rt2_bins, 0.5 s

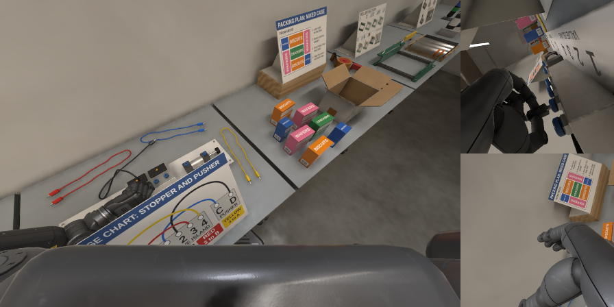R 364 -184 643, 52 85 -7, 82 -51 -27, 96, tips 15 -12 123, 21 106 124, 4 106 125, -13 107 122, -28 104 102. L 302 330 94, 98 2 -21, -3 100 -4, 1, tips 17 -35 105, 19 -57 107, 6 -45 62, -10 -43 56, -22 -42 51. Base. Head 0 56. Camera 65 0 641, 55 0 -83, 0 -100 0

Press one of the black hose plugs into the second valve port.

0 128 127 128 128 128 128 0 128 128 128 128 128 128 128 128 128 128 128 128 128 128 128 129 130 120 122 129 128 255 128 128 128 128 128 128 128 128 128 128 128 128 128 128 128 128 128 128 128 128
